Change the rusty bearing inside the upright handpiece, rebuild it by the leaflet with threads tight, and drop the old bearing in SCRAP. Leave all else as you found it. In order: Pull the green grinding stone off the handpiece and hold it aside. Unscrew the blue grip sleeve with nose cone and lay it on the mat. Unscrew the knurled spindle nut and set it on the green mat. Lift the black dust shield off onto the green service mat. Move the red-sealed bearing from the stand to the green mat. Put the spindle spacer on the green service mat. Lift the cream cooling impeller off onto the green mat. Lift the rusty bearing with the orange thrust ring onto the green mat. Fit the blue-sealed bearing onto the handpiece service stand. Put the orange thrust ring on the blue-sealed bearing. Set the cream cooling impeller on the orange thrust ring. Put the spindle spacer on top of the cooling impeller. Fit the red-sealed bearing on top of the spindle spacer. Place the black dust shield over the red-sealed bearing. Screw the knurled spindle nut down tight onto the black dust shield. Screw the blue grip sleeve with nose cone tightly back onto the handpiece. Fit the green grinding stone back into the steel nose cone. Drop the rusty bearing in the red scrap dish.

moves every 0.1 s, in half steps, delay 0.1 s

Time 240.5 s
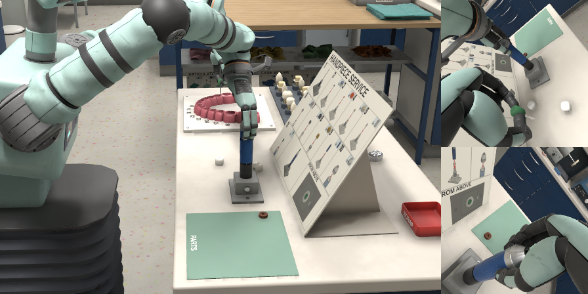C524 R513625552500600499492499400022t512521604i520556605m505557605e474557519 L500615604500600500460500592004t515473590i516452592m505462554e453593682

R497496498500610500500
R497496498501610498500
R497496498501612498500
R497496498500612500500
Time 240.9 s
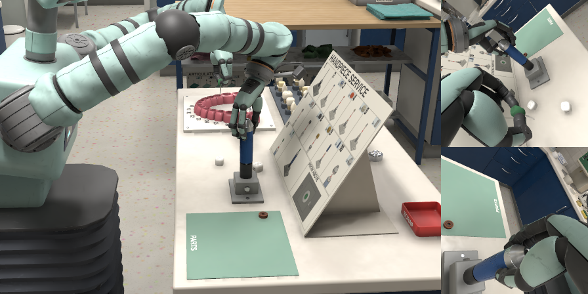C524 R513625552500600500419500441022t512522604i520557605m505557605e478566520 L500615604500600500460500592004t515473590i516452592m505462554e453593683

R497496498500612500500
R497498498501612498500
R497498498501612498500
R497496498501610498500
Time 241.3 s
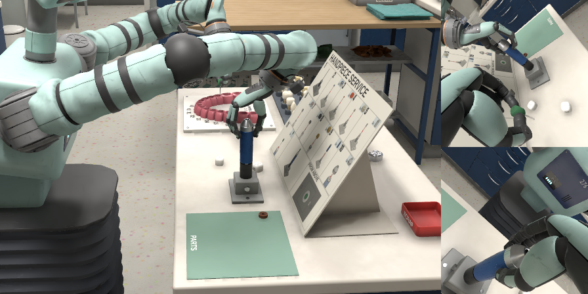C524 R513625552500600499403500522022t512522604i520557605m505557605e482573502 L500615604500600500460500592004t515473590i516452592m505462554e453593683

R497496498501590498500
R498496499503560500500t501509498i499495499m500494498
R497496500503510500500t501503499i500498499m500498499
R497496500501462498500t500499500i500501500m500501500
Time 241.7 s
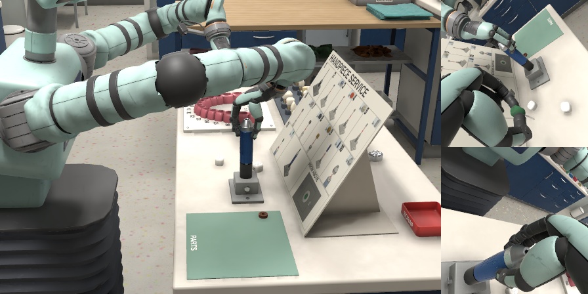C524 R513625552499600500421500561023t512521604i520557605m505557606e481575490 L500615603500600500460500592004t515473590i516452592m505462554e453593683

R498498499500422497500t500499500i500502500
R498498499500398497500t500498500i500502500m500502500
R496498499500388500500t500497500i500502500m500502500
R496496499500386500500t500495500i500504500m500504500
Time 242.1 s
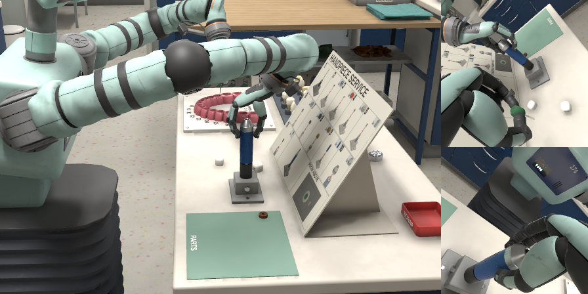C524 R514625552500600500400500495028t512519604i520560605m505560606e482572509 L500615604500600500460500592004t515473590i516452592m505462554e453593683

R496496499500386500500t500497500i500504500
R494498498498386499500t500498500i500503500
R495498497498386499500i500501500
R495498497500386500500
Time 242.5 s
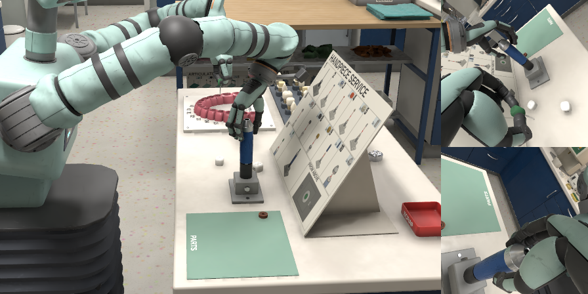C524 R513625552500600500438500421034t512516604i520563606m505563606e477564521 L500615604500600500460500592004t515473590i516452592m505462554e453593683

R496498495500386500500
R498496496500388500500
R497496498500388500500
R497498498501388498500
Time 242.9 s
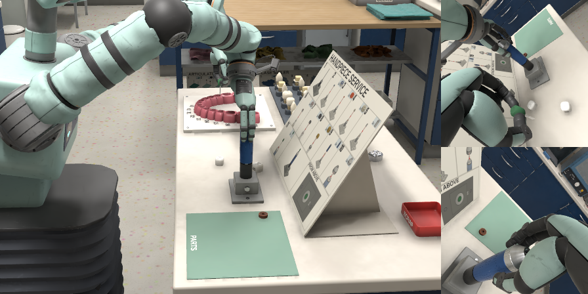C524 R513625552500600499521500402034t512516604i520563606m505563606e473555515 L500615604500600500460500592004t515473590i516452592m505462554e453593682

R497498498501388498500
R497496498500388500500
R497496498502388501500
R498498499502390501500
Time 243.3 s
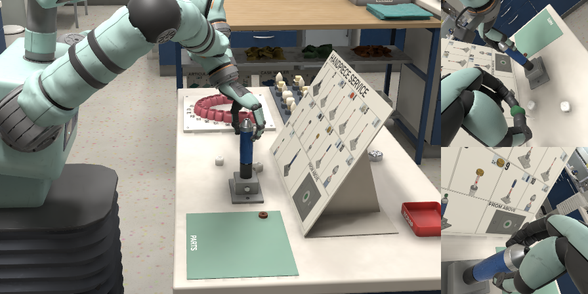C524 R513625552500600500588500453034t512516604i520563606m505563606e469551498 L500615604500600500460500592004t515473590i516452592m505462554e453593683

R500498497502390501500
R498498496502388501500
R498498496502388501500
R500498497502392501500t500502501i500497500m500496500
